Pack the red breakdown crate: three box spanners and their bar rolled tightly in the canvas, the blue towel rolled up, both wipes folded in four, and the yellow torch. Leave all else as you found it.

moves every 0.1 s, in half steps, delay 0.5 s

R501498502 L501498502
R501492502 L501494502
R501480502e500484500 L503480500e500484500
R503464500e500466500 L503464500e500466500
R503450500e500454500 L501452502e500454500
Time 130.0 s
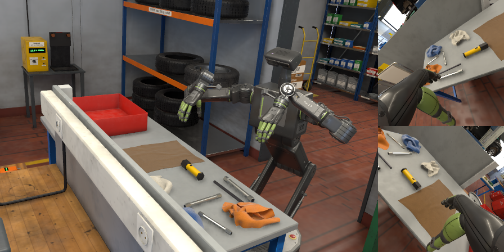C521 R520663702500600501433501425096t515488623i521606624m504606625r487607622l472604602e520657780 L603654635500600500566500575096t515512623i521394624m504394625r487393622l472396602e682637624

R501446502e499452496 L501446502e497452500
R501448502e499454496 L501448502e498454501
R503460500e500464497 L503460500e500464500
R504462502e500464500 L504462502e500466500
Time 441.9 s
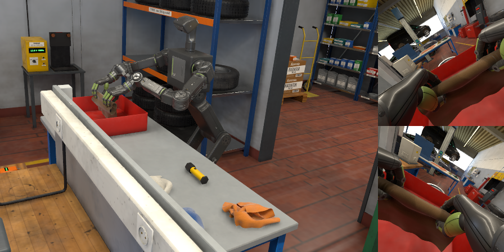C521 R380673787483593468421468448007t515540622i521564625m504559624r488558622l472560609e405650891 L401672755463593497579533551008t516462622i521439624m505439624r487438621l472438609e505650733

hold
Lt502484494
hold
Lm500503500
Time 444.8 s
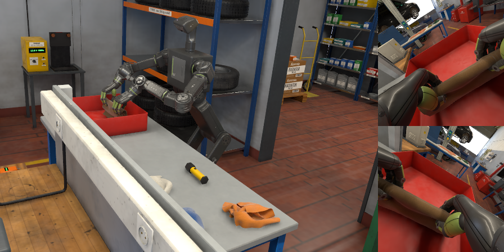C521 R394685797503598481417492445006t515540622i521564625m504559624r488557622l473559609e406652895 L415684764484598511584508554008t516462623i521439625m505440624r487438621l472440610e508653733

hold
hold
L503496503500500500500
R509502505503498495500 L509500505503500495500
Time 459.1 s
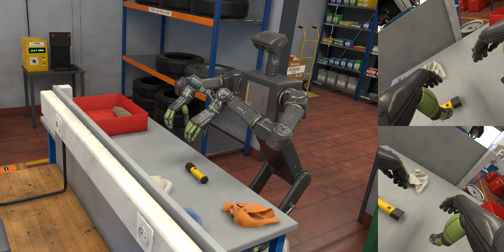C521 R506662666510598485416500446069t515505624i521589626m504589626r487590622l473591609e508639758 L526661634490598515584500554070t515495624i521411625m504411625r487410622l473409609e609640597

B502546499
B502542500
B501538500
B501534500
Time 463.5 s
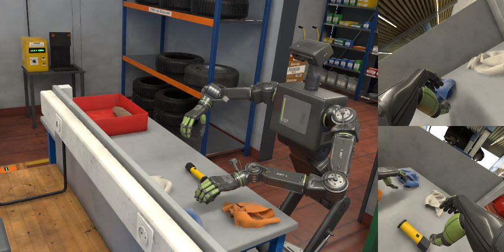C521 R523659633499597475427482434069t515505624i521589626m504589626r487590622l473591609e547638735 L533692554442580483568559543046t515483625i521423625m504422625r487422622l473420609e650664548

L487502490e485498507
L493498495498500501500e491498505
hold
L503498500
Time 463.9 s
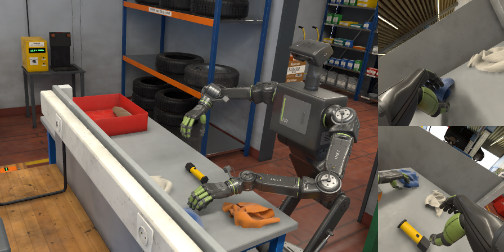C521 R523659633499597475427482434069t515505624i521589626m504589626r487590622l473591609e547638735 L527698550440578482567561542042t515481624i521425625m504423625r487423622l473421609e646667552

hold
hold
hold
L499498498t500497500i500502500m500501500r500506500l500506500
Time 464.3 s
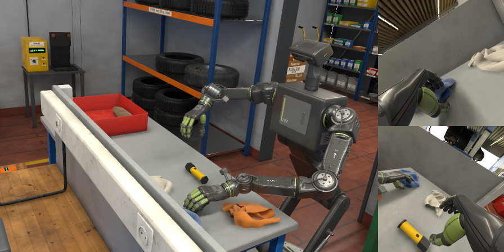C521 R523659633499597475427482434069t515505624i521589626m504589626r487590622l473591609e547638735 L523699548440578482567561542042t515481624i521425625m504425625r487424622l473422609e644667553

L496498495t501493499i500504500m500502500
L495496494t501486498i500508499m500504499l500506500
L495496494t501486497i500508498m500504499r500503500l500503500
L495496497t499503501i500501500m500502500r500498500l500499500
L496496498t499503501i500500501r500504500l500504500
L497496497t499507502i500498501m500502501r500499500l500500501
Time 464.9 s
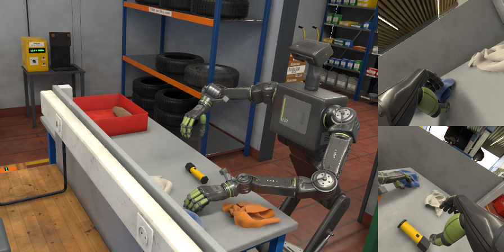C521 R523659633499597475427482434069t515505624i521589626m504589626r487590622l473591609e547638735 L523699548440578482567562542040t515480624i521425625m504425625r487427622l473425609e643667553

Lt500498500i500501500m500501500r500504500l500504500
L502498499t500502500i501500500m500502500r500499500l500498500
Lt500501500i500499500r500503500l500502499
L502498499t500496500i500502500m500501500r500503500l500503500
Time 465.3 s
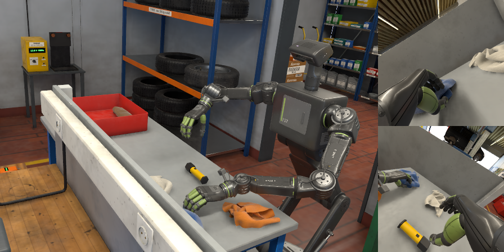C521 R523659633499597475427482434069t515505624i521589626m504589626r487590622l473591609e547638735 L521699547440578482567562542026t515471623i521432625m504429625r487430622l472428609e642666554

Lt500499500m500503500r500501500l500501500
L502498499t501493499i500504500m500502500r500502500l500503500
Lt500499500i500503500m500504500l500501500
Lt500496500m500501500r500503500l500503500
Lt501490497i500505498m500503499r500503500l500503500
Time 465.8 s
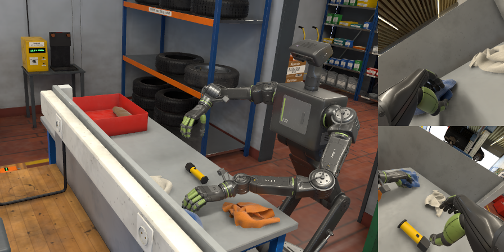C521 R523659633499597475427482434069t515505624i521589626m504589626r487590622l473591609e547638735 L521699547440578482567562542029t515475624i521431625m504431625r487433622l472430609e641666554

Lt500499500i500501500m500501500r500504500l500504500
Lt500496499i500503500m500502500
Lt500495499i500504500m500502500
Lt501491497i500506498m500503499r500502500l500501500
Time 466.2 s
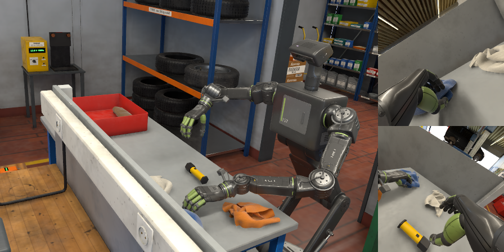C521 R523659633499597475427482434069t515505624i521589626m504589626r487590622l473591609e547638735 L521699546440578482567562542021t515470624i521435625m504434625r487435622l472433609e641666554

Lt501488496i500507498m500504499l500502500
L504498499t501489496i500506498m500505499r500502500
Lt501487495i499508498m500505499
L504498499t501487495i499509497m500504499r500502500l501502500
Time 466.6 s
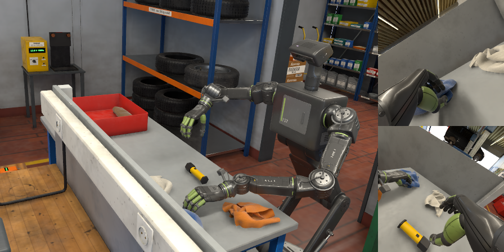C521 R523659633499597475427482434069t515505624i521589626m504589626r487590622l473591609e547638735 L521699546440578482567562542014t516465623i521438625m504435625r487439622l472437609e641666554

L506496501t501486495i499510497m500504499r500502500
Lt502485494i500511497m500504499r500503500l500503500
L507498502i500512496
L507498502t502485493m500505498r500503500l500502500
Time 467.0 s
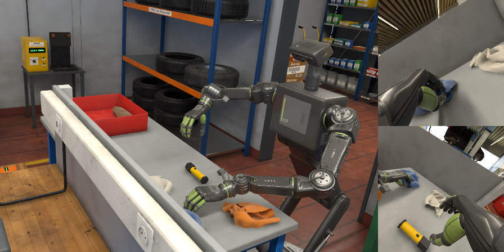C521 R523659633499597475427482434069t515505624i521589626m504589626r487590622l473591609e547638735 L521699546440578482567562542002t516458621i521441624m504440624r487441622l472439609e641666554

Lt501484493i499513495l500502500
L504496502
hold
L506498501
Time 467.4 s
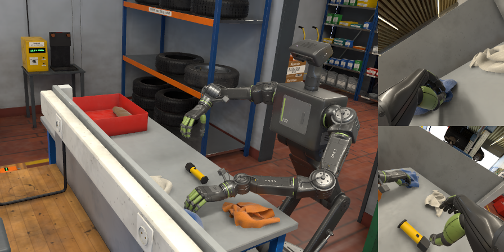C521 R523659633499597475427482434069t515505624i521589626m504589626r487590622l473591609e547638735 L521698547440578482567562542000t516457621i521441625m504442624r487443622l472442609e642666554

hold
Lr500501500
hold
hold
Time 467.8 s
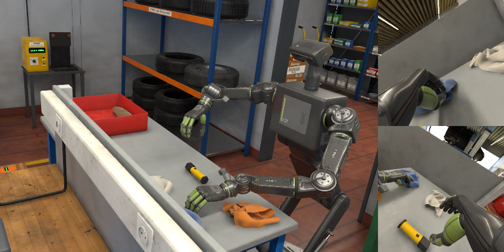C521 R523659633499597475427482434069t515505624i521589626m504589626r487590622l473591609e547638735 L522698547440578482567562542000t516457622i522441625m504443624r487445622l472444609e642666554

L506478508
L510458515
L511450517
L511452517e500478484
L510450515e500476484
L511454514e500480487
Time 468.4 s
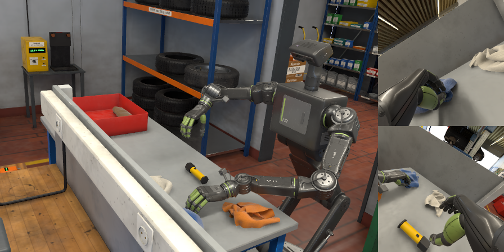C521 R523659633499597475427482434069t515505624i521589626m504589626r487590622l473591609e547638735 L523699547440578482567562542000t516457622i522441625m504443624r487446622l472444609e643666553

L508472509
hold
hold
hold
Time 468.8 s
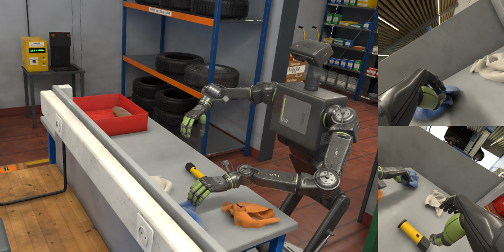C521 R523659633499597475427482434069t515505624i521589626m504589626r487590622l473591609e547638735 L524689551440578482567562542000t516457622i522441625m504442624r487446622l472444609e644663550

hold
L502462499498500504500
L499428496498500507500
L501414494496500508500e495466484
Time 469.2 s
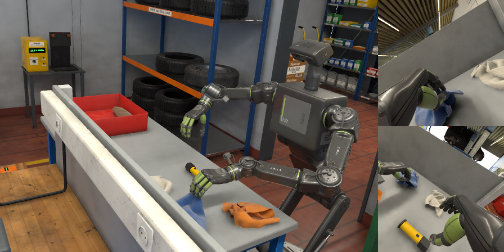C521 R523659633499597475427482434069t515505624i521589626m504589626r487590622l473591609e547638735 L525683553440578482567562542000t516457622i522441625m504442624r487446622l472444609e644660548

L501416494495500507500e493464485
L500416497495500507500e493466488
L500418497495500507500e491466489
L503420500495500507500e492470491
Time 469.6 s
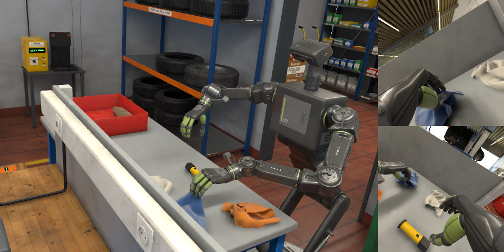C521 R523659633499597475427482434069t515505624i521589626m504589626r487590622l473591609e547638735 L525681552439577481566562542000t516457622i522441625m504442624r487446622l472444609e644659548

L508422506496500508500i499514495e494472492
L510424515496500508500
L512426518495500507500m501505499
L516430526495500507500t501484493
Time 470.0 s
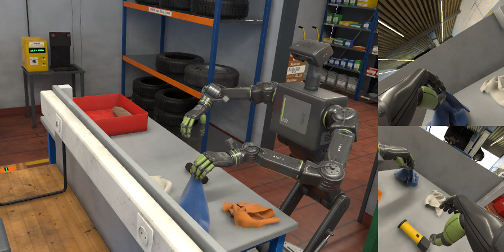C521 R523659633499597475427482434069t515505624i521589626m504589626r487590622l473591609e547638735 L525662551435573479563567540000t516457622i522441625m504442624r487446622l472444609e643652545

L517430530495500507500l500501500
L517430533497500505500t501483493i498514495m500505498r500501500e490474498
L518430532498500507500e484466500
L519432533496500508500i498515495
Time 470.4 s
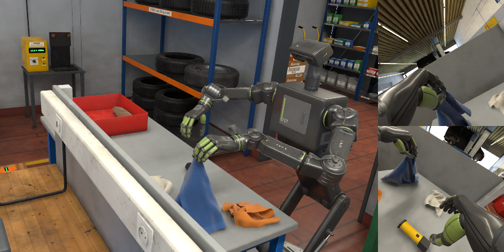C521 R523659633499597475427482434069t515505624i521589626m504589626r487590622l473591609e547638735 L525645553431569477559572538000t516457622i522441625m504443624r487446622l472444609e642646543

L519434533495500507500t502482492m500506497r500501500l500501500
L518432532495500507500i499516494
L518432532497500505500r500501500
L518432532497500505500e482466507
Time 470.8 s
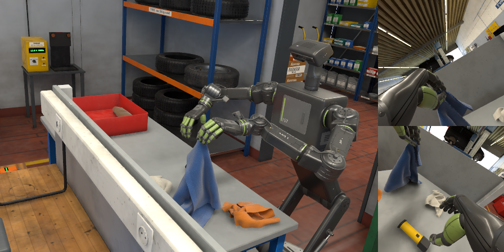C521 R523659633499597475427482434069t515505624i521589626m504589626r487590622l473591609e547638735 L528630559428565474555575535000t516457622i522441625m505443625r487446622l472445609e640641542

L518436532495502507500e485466504
Re499500498 L512460518
L507488505
R502494499
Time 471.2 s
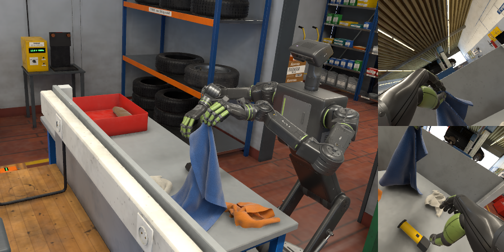C521 R523659633499597475427482434069t515505624i521589626m504589626r487590622l473591609e547638735 L531616566425560472551579533000t516456622i521441626m504443625r487448622l472446609e637635543

L503500497
hold
hold
hold
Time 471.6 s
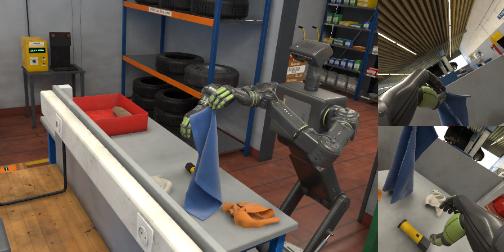C521 R523659633499597475427482434069t515505624i521589626m504589626r487590622l473591609e547639735 L534604572423557471549582530000t516456622i521441626m504443625r487448622l472446609e634629544

L506496498
hold
hold
L503498500
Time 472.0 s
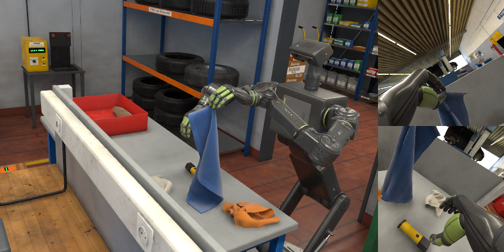C521 R523659633499597475427482434069t515505624i521589626m504589626r487590622l473591609e547638735 L534603572423557471549582530000t516456622i521441626m504443625r487448622l472446609e634628544

hold
hold
hold
hold
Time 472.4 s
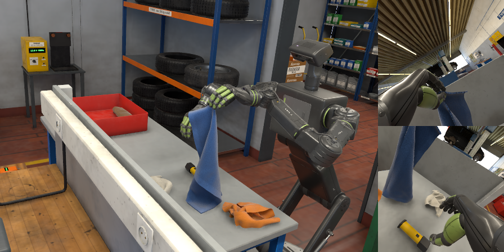C521 R523659633499597475427482434069t515505624i521589626m504589626r487590622l473591609e547638735 L534603571423557471549582530000t516456622i521441626m504443625r487448622l472446609e634628544

hold
hold
hold
R499480486486498499500t500502500m500499500r500499500l499500500
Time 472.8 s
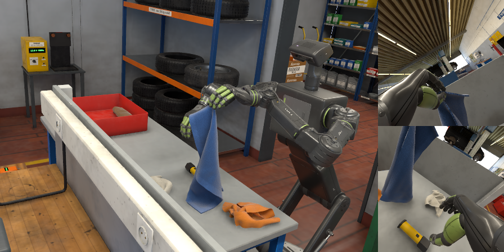C521 R523659633499597475427482434069t515505624i521589626m504589626r487590622l473591609e547638735 L534603572423556471549582530000t516456622i521441626m504443625r487448622l472446609e634628544

R494460471472496500500t500507500i500498500m500498499r500498500l500499500
R495454465466494499500t500503500i500499500m500499500
R495454465465494498500t500508500i500496500m500497500r500498500l500499500
R494456464465494498500t500501500i500500499m500499500l499502499
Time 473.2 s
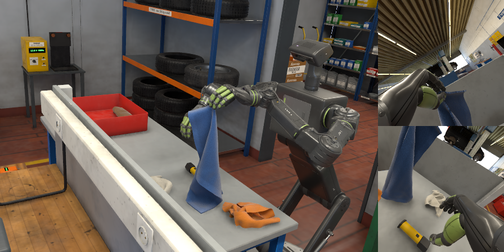C521 R523659633499597475427482434069t515505624i521589626m504589626r487590622l473591609e547638735 L534603572423557471549582530000t516456622i521441626m504443625r487448622l472446609e634628544

R494456464466494499500t500499500i500497500m500497500r500498500l499502499
R494456464466496499500
R495456465466496499500t500499500i500499500m499500500r500497500l499501499
R495458465466496499500t500506500i500498500m500499500l499502499
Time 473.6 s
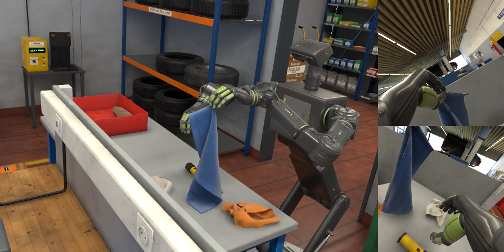C521 R522652628500591459429472435064t515509624i521588626m504588625r487588622l473587610e547639735 L534603572423557471549582530000t516456622i521441626m504443625r487448622l472446609e634628544

R494456464464494501500t500502500i500498500m500498500r500498500l499502499
R494456464465494498500t500505500i500497500l499502498e497522474
R494458464465496498500t500499500m500497500r500498500l499503498e496520470
R495458463466496499500t500504500i500498500m500499500l499501498e497526464
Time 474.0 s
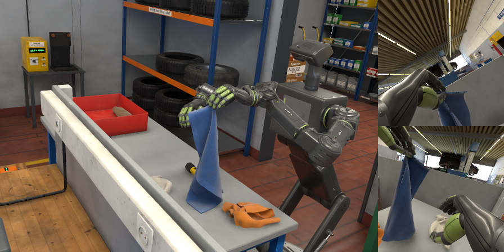C521 R520642619504578437431456442061t515509624i521586625m504585625r488586622l473585610e548643734 L534603572423557471549582530000t516456622i521441626m504443625r487448622l472446609e634628544

R495458463466494499500t500500499i500499500r500497500l500499499
R493458462466494499500t500505500i500497500m500499500
R493458462466496499500t500499500m500497500r500498500l500498500
R497464461469496500500t500504500m500498500
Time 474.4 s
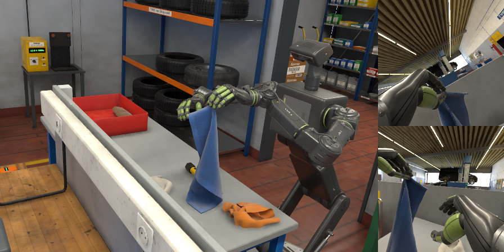C521 R518633610507559419433443452056t515513625i521583625m504584625r488584622l473584611e547647729 L534603572423557471549582530000t516456622i521441626m504443625r487448622l472446609e634628544

R498470463473496499500t500499500i500498500m500497500r500498500l500498500
R502476465479498499500t500504500i500498500m500499500
R503482466484498500500t500499500i500499500r500498500l500498500
R505490465t500504500i500498500m500499500
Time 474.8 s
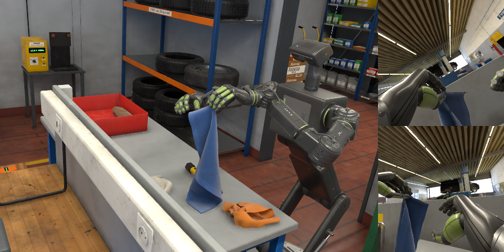C521 R517624603511539409434434464052t515515624i521582625m504582625r488582622l473584609e546652721 L534603572423557471549582530000t516456622i521441626m504443625r487448622l472446609e634628544

R506496467497500500500t500499500i500499500r500498500l500498500
R508500468t500504500i500498500m500498500
R509502470t500499500i500498500m500497500r500498500l500498500
R509500470t500504500i500498500m500499500
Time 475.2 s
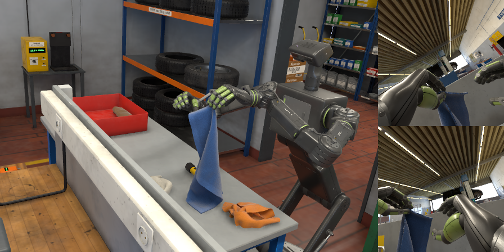C521 R515616593514516402434428478047t515517624i521579625m504579625r488580622l473581609e546656710 L534603571423557471549582530000t516456622i521441626m504443625r487448622l472446609e634628544

R508500468t499500500i500498500m500497500r500498500l500498500
R508500468t500504500i500498500m500499500
R509502470t500499500i500499500m500498500
R507500484
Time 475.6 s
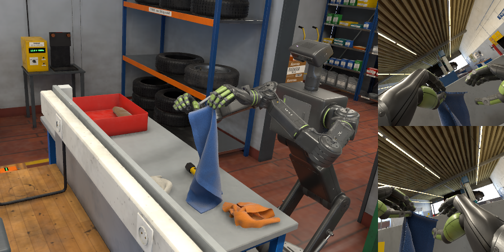C521 R516615587515512402434427481045t515518624i521577625m504579625r488578622l473580609e547658702 L534603571423556471549582530000t516456622i521441626m504443625r487448622l472446609e634628544

hold
R503498503
hold
hold
